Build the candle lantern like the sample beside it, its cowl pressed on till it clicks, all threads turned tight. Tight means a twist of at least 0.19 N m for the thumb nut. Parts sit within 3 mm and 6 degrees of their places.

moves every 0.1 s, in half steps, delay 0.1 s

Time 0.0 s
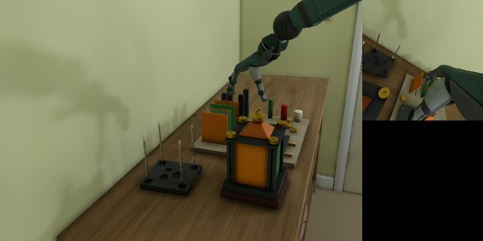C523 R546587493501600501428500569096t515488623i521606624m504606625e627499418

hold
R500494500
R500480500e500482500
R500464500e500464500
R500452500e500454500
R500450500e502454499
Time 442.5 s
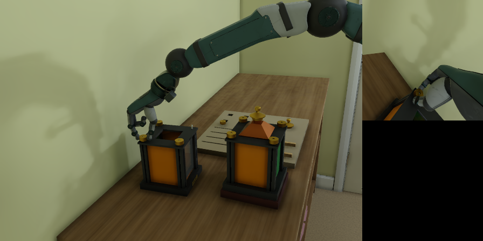C523 R467605466498600501402498521009t516530625i517563626m506544569e580527445

Rt501496500i498505500
Rt500496500i500504500
Rt494498499i506502499
Rt488502500i512498500
Rt485506500i514494500
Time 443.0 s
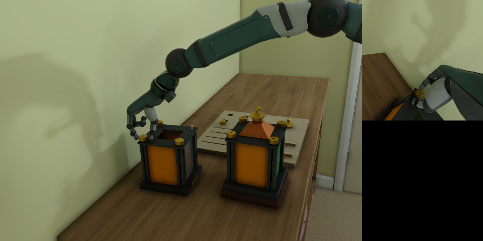C523 R467605466498600501402498521014t511526624i521567625m506544569e580527445

Rt489508500i510493500
Rt498511499i502490499
Rt508514498i495486496
Rt512516497i491484495
Rt514510499i493488496
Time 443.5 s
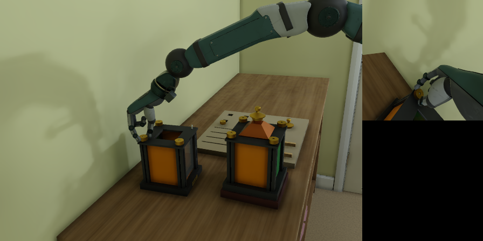C523 R467605466499600501402498521000t503536624i529557625m506544569e580527445

Rt514510498
Rt514511497i494488495
Rt514512496
Rt514513495i493487494
Rt515515495
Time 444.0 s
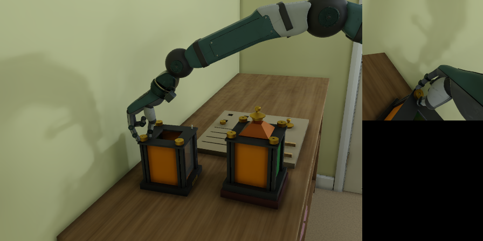C523 R467605466498600501402498521004t506533624i524559626m506544569e580527445

Rt515516494i495486493
Ri496485494
hold
Rt509499500i496502500
Rt508496500i497505500
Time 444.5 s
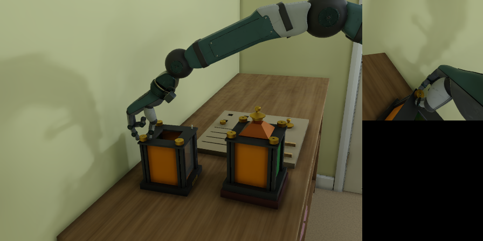C523 R467605465498600501402498521008t510530624i517562626m506544569e580527445

Rt508496500i499505500
Rt500498500i504503500
Rt491501500i510500500
Rt485505500i514496500
Rt486507500i512493500
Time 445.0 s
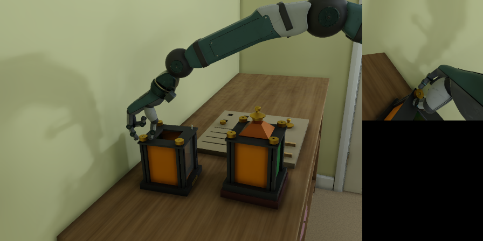C523 R467605466498600501402498521013t508528624i525566626m506544569e580527445

Rt494509500i505491499
Rt505512499i497487497
Rt512516497i492484495
Rt515511498i493487496
hold
Rt514510498i493488495
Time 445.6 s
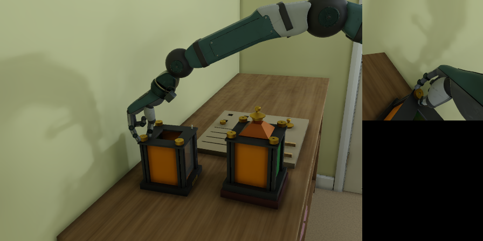C523 R467605466498600501402498521001t503535624i528558626m506544569e580527445

Rt515512497i493488494
Rt515513496i493487494
Rt515515495i494487494
Rt514516494i494487494
hold
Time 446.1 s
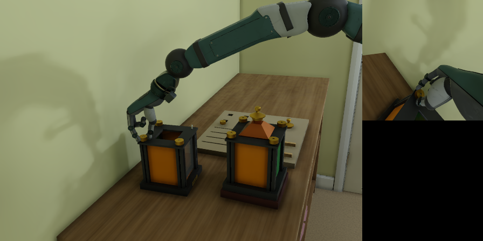C523 R467605465499600501402498521005t508532624i523559625m506544569e580527444

Ri496486494
Rt509517495i498485495
Rt507510497i498492497
Rt507500499i498502499
Rt507496500i498506500
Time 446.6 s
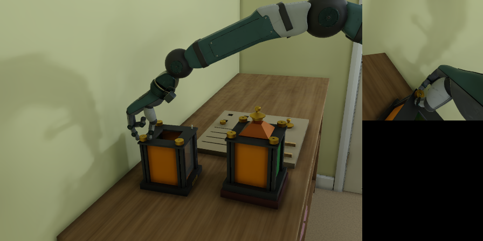C523 R467605465498600501402498521009t511530624i516562625m506544569e580527445

hold
Ri500503500
Rt500499500i501501500
hold
Ri499500500
Rt499500500i499500500m500500502
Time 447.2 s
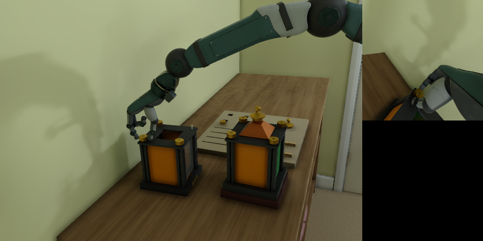C523 R467605466498600501402498521015t517526624i515568625m507544570e580527445

Rt498500500
Rm500500502
R500480500m500500502
R501452502t500497500i500503500
R512432516500504500500t500492500i500508500m500500502
R525430533500506500500i500507500
R540456555500510500500
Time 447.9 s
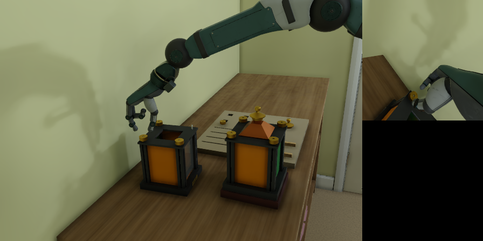C523 R469595468498600500403498523022t515522624i515573625m507544573e583519446

R553492576500514500500m500499501
R560520588499516498500
R562532591499516498500
R561538590500516500500
R562538588502516499500
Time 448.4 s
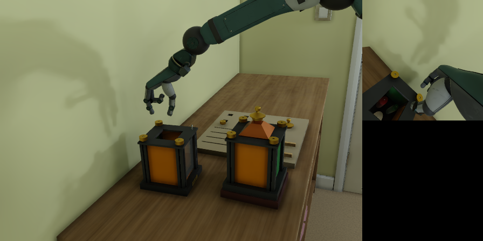C523 R483596488499600500406499535026t515518624i515575625m507543574e590512454

R562538591502516499500
R562538591500516500500
R561538590499516498500
R562538588499516498500
R564538590500516500500
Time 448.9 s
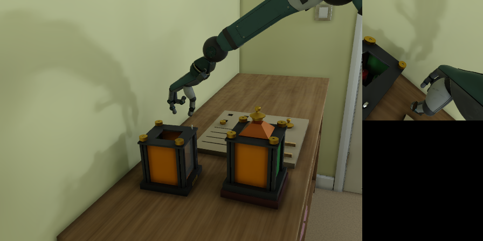C523 R498606511499600500413499549026t515518624i515575625m507543574e595512464

R564538590500516500500
R561536590500516500500
R562538588500518500500
R564538590500518500500
R564538590500516500500
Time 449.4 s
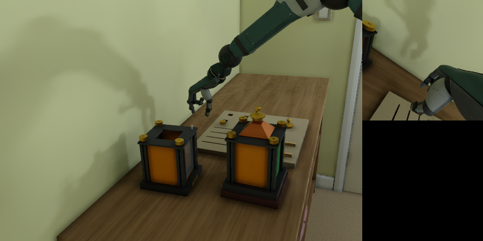C523 R514616534499600500421499562026t515518624i515575625m507543574e599517475

R561536590500516500500
R562536588500516500500
R562536588500516500500
R560538585500516500500
R547538565500512500500
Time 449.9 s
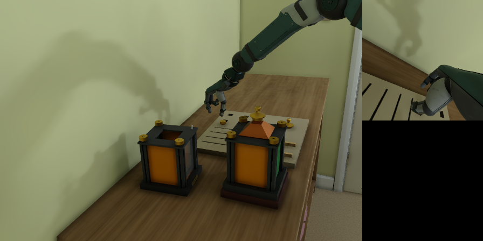C523 R530626557500600500432500573026t515518624i515575625m507543574e604526486

R529540538
R513530517502502499500
hold
R502502503
hold
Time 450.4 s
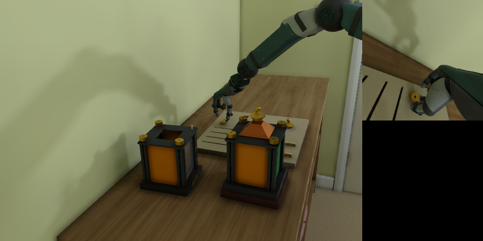C523 R535633565500600500435500576026t515518624i515575625m507543574e605531489

hold
hold
hold
R499512498
R499528498
R500532500
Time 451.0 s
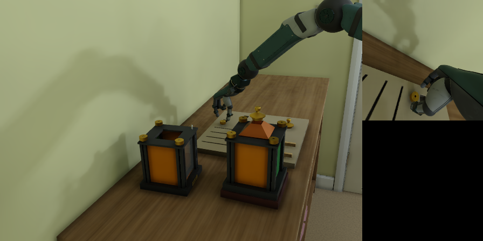C523 R535635565500600500435500576026t515518624i515575625m507543574e604533490

R500526500
R500512500
hold
hold
Rt500512500i500488500
hold
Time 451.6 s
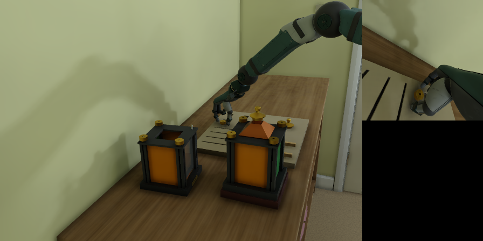C523 R535639565500600500435500576026t515518624i515575625m507543574e604535490

Rt500512500i501487500
Ri501494500
Rt500499500i500498500
Rt501505498i501493497m500500499
Rt501512496i502487495m500500497
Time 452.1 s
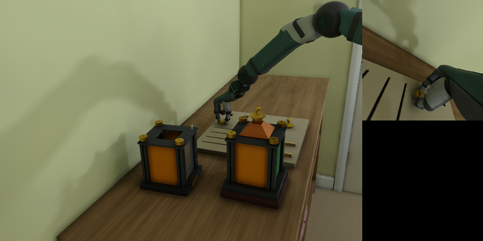C523 R535639565500600500435500576010t515528625i515564626m507543574e604535490

Rt502517495i503484495
R500500500i502486495m500500497
Ri502485495m500500497
Rm500500497
Rt502516495m500500497
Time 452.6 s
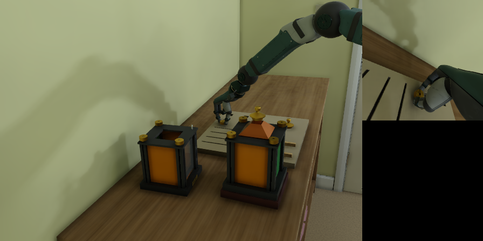C523 R535639565500600500435500576008t515529624i516562625m507543570e604536490

hold
R502494499m500500497
R502484499
R496470491m500500497
R489460476500498500500
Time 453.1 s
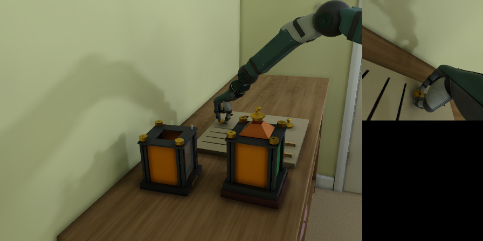C523 R535637565500600500435500576008t515529624i516562625m507544566e604533490

R480456450500494500500
R470456427500488500500m500501498
R464456414500486500500
R462456408500486500500
R462458408499486498500
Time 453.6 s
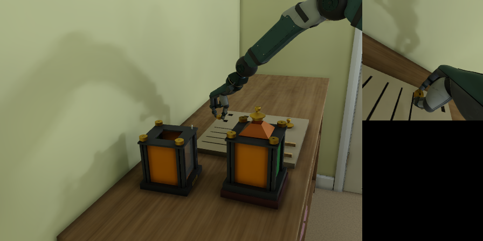C523 R529625548499600500429499570009t515529624i516562625m507544563e603518480

R462458408499484498500
R461458406499484498500
R461456406500484500500
R461456406500484500500
R460458408500484500500
